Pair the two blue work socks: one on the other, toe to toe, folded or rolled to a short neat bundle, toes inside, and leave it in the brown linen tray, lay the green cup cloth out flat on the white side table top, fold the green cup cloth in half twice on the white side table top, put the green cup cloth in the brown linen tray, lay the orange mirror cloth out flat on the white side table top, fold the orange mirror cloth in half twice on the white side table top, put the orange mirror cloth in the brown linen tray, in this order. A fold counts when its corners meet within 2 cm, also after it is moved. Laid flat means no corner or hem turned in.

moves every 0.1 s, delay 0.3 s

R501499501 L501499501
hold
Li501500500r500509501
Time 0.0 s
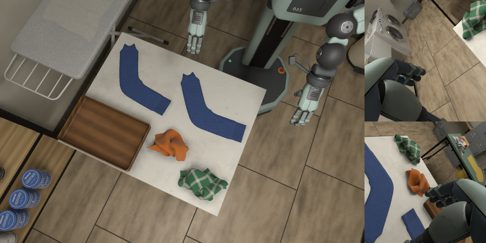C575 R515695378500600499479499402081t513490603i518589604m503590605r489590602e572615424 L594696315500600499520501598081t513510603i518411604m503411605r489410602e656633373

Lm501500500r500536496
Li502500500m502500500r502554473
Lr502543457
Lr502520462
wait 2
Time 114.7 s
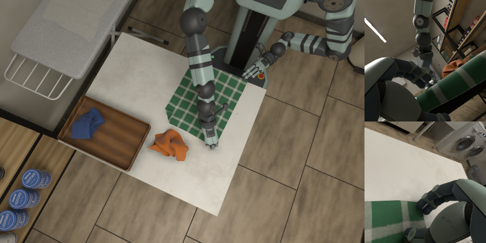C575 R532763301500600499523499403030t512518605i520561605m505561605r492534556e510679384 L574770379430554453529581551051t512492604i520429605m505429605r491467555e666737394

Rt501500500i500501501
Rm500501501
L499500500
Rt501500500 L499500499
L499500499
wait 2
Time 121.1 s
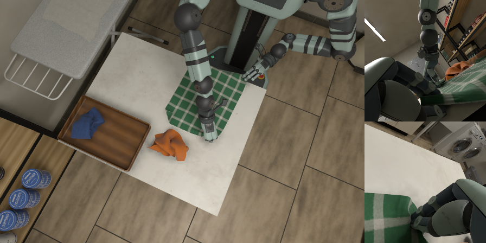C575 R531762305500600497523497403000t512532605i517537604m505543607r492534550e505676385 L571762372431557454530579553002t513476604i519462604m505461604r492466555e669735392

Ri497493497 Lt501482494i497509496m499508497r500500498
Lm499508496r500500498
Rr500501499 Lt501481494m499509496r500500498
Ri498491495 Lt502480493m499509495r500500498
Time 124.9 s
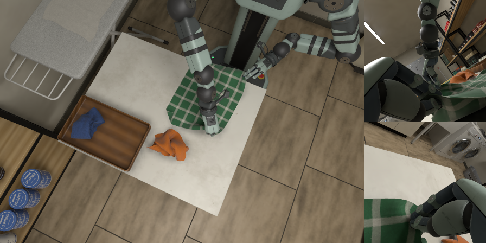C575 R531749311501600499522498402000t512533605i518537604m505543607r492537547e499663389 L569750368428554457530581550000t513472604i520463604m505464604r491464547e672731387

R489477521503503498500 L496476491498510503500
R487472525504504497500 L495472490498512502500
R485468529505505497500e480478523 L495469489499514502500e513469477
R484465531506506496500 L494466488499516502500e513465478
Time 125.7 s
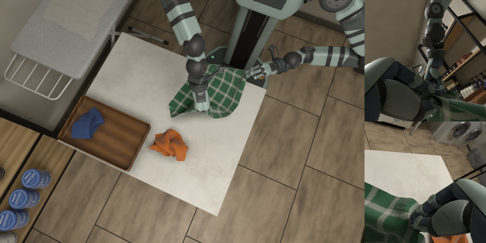C575 R521727330510599510510509401000t512533605i518537604m505543607r492537547e485645406 L565728360414548482539585535000t513471604i520464603m505464604r491464547e680710369

R483470533506506496500 L496469492502517494500
R483472533506505496500 L496471494502517492500
R484474532505505496500 L497474495501516491500
R484476531505506496500 L497476497499516491500
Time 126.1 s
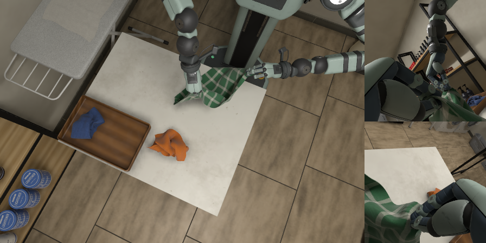C575 R514714344517597516502516401000t512533605i518537604m505543607r492537547e479637420 L562714356415552504551582526000t513471604i520464603m505464604r491464547e684695363

R484478531506506496500 L497477498498516491500
R484480531506505497500 L497478499497516492500
R484481531506505497500 L498480500495516492500
R485483531505506496500 L499482501493516493500
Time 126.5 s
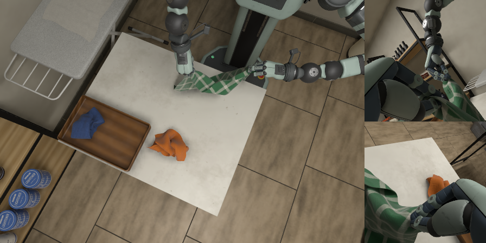C575 R508703357525594522495524403000t512533605i518537604m505543607r492537547e474634434 L561704354425563522566574512000t512471604i520464603m505464604r491464547e682687359

R485484531505506496500 L499483502492515494500
R485485530505505497500 L499484503492515495500e483494486
R486487528505505497500 L500486503492514496500
R488489525505505497500 L500488503492513497500
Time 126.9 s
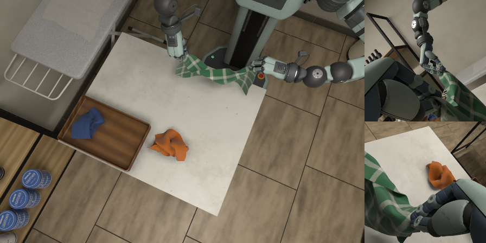C575 R501696370532591526488531406000t512533605i518537604m505543607r492537547e472634447 L561696354438572532573567490000t512471604i520464603m505464604r491464547e677682353

R491491520504503497500 L500491503492511498500
R492493516503502498500e497505509 L501493503493509499500
R493494515502503499500 L501493503494508500500
R494494515502503499500 L501493503495507500500
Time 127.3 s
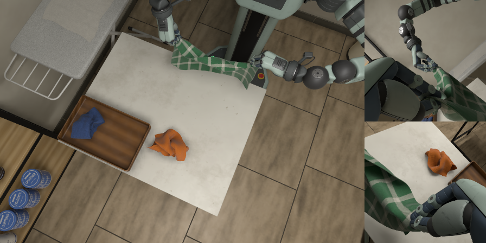C575 R496692381538588530484538409000t512533605i518537604m505543607r492537547e470635456 L561692355448579534573561469000t512471604i520464603m505464604r491464547e670679348

R495494513502502499500 L501495503496506500500
R496495510502501498500 L501496502496505500500
R498497506502501499500 L501497501498503500500
hold
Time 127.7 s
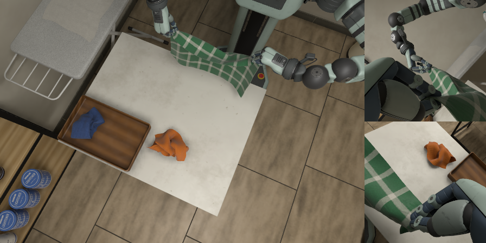C575 R493689386541586531481541411000t512533605i518537604m505543607r492537547e470637460 L561689356452581533569558457000t512471604i520464603m505464604r491464547e667676346

R501500501
hold
hold
hold
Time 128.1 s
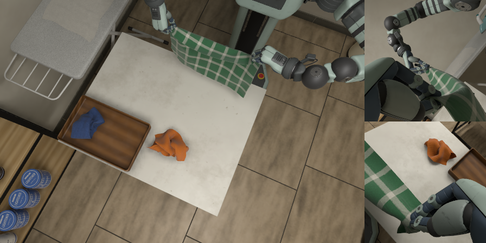C575 R492689388542585532481542412000t512533605i518537604m505543607r492537547e470637461 L562689356453582533568558454000t512471604i520464603m505464604r491464547e666675345

hold
hold
hold
hold
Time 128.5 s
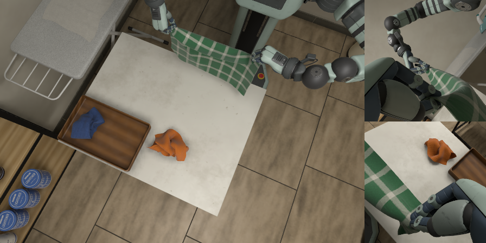C575 R492689388542585532481543412000t512533605i518537604m505543607r492537547e470637461 L562689356453582533568558454000t512471604i520464603m505464604r491464547e666675345

hold
hold
hold
hold
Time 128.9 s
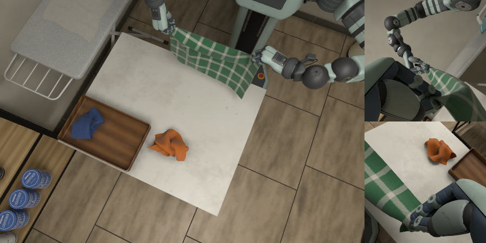C575 R493689388542585532481543412000t512533605i518537604m505543607r492537547e470637461 L562689356453582533568558454000t512471604i520464603m505464604r491464547e666675345

hold
hold
hold
hold
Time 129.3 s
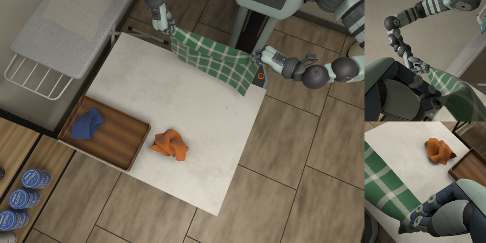C575 R493689388542585532481543412000t512533605i518537604m505543607r492537547e470637461 L562689356453582533568558454000t512471604i520464603m505464604r491464547e666675345

hold
hold
hold
R505502511503500500500 L506502512
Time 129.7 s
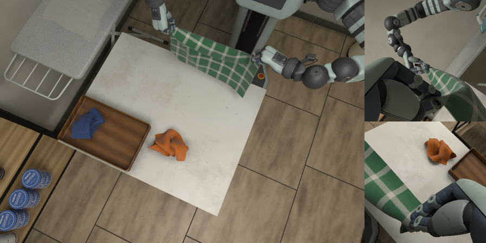C575 R493689388542585532481543412000t512533605i518537604m505543607r492537547e470637461 L562689356453582533568558454000t512471604i520464603m505464604r491464547e666675345

R511506523507499500500 L511506524
R516509533511499500500 L516509534
R518511538513498500500 L519511540
R519514540514498500500 L520513541
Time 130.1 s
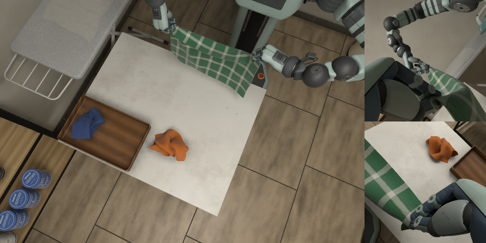C575 R494690392542583536481547414000t512533605i518537604m505543607r492537547e470637462 L563690360453582533568557454000t512471604i520464603m505464604r491464547e669676347

R518517537513498500500 L518516538500501500500
R513527528510499500500 L513526529e513511512
R508537517506499499500 L508537518
R504544508503499499500 L503544508
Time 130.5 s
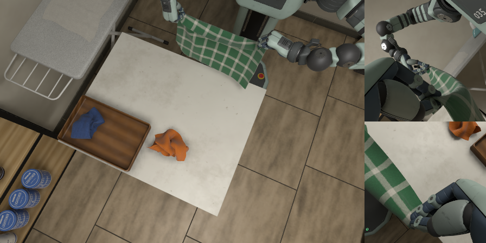C575 R502696408541575552483562423000t512533605i518537604m505543607r492537547e469638465 L571696377453582532568557454000t512471604i520464603m505464604r491464547e679677354

R500544500 L500544500
R496541491498500501500 L496541490500500500500
R492537482496500501500e494511481 L492537481
R488530472494500502500e495508478 L487530472
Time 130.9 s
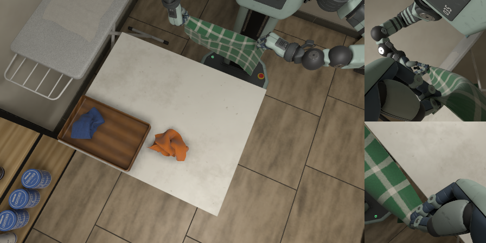C575 R504713412541571557485567427000t512533605i518537604m505543607r492537547e466645463 L573713381453582533568557454000t512471604i520464603m505464604r491464547e680683356

R485523466493501502500e498504476 L484524465
R483520464492501502500 L483521463
R483519465491500502500 L484520463
R484519465491499503500 L484519463499500499500
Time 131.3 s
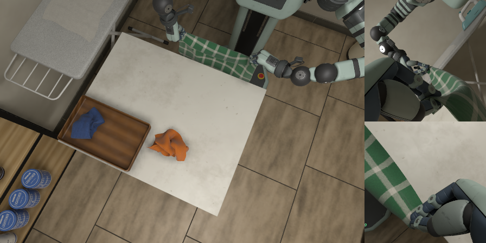C575 R499726401539576552483561423000t512533605i518537604m505543607r492537547e464648454 L568726370453582533568558454000t512471604i520464603m505464604r491464547e673689351

R485518466490500503500 L484518463498500499500e471507486
R485518466490500503500 L483518463498500498500e469506487
R484518466489500504500 L483518462498499497500e466503487
R484518466489499504500 L483518462497499497500e464500487
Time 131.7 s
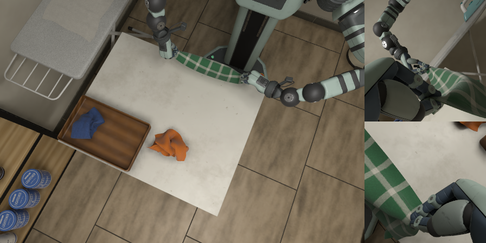C575 R491735385536583542482551416000t512533605i518537604m505543607r492537547e464650445 L561735354454583533568556453000t512471604i520464603m505464604r491464547e662691345

R485517467489499504500 L483517462497500497500
R485517467488500504500 L483518462498500497500
R485516467488500505500 L483517462497500497500
R484517467489500505500 L484518462497500497500
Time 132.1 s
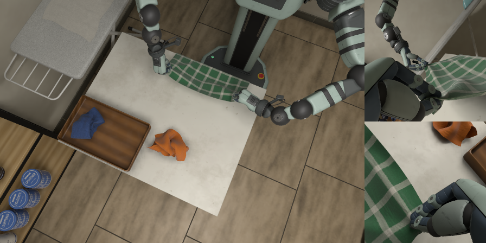C575 R484743370531590529480536409000t512533605i518537604m505543607r492537547e464654437 L553743337457585530570552452000t512471604i520464603m505464604r491464547e647692340

R485517468489499504500 L485517464497499497500
R488514473491499503500 L487514469498499497500
R492510482493500503500 L491509478
R497504491 L496504489499500499500
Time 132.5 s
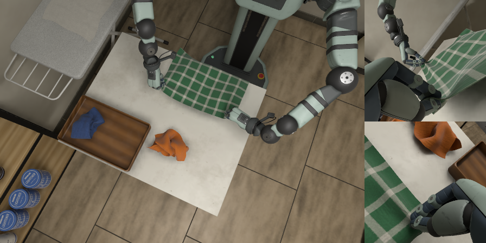C575 R477750355525596515479520404000t512533605i518537604m504543607r492537547e465659430 L546750321461588528572548450000t512471604i520464603m505464604r491464547e627690338

hold
hold
L503499501499499500500
hold
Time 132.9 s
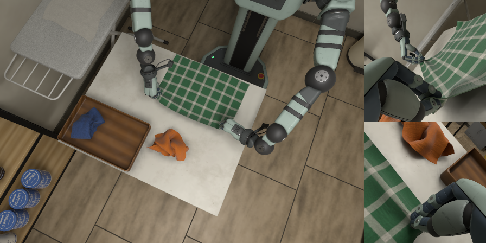C575 R475753350523597509479514403000t512533605i518537604m504543607r492537547e465662428 L543753315463589527573546450000t512471604i520464603m505464604r491464547e615691340

hold
hold
hold
hold
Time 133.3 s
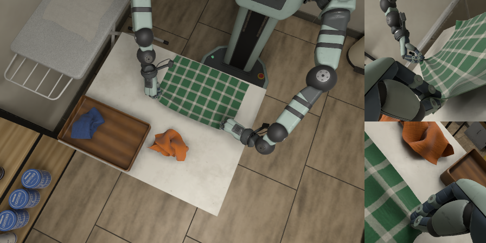C575 R475753350523597509479514403000t512533605i518537604m504543607r492537547e465662428 L543753315462589526573546450000t512471604i520464603m505464604r491464547e616691339

L502499502
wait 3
R500505497499500500500 L500504499499500498500
R498511493 L498511496497500496500
R496515492498500500500 L497514494497500495500
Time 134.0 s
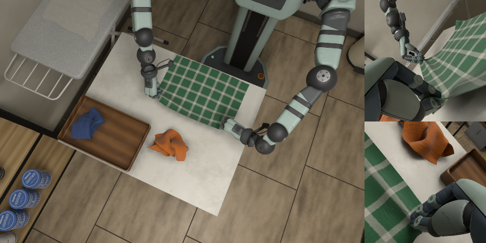C575 R475753350523597509479514403000t512533605i518537604m504543607r492537547e465662428 L544753315462589526573546450000t512471604i520464603m505464604r491464547e616691339

R496515491498500501500 L497515494497500495500
R497513493498500501500 L498514494497500495500
R498511494 L499511496496500496500
R499506496 L500505500e482512512
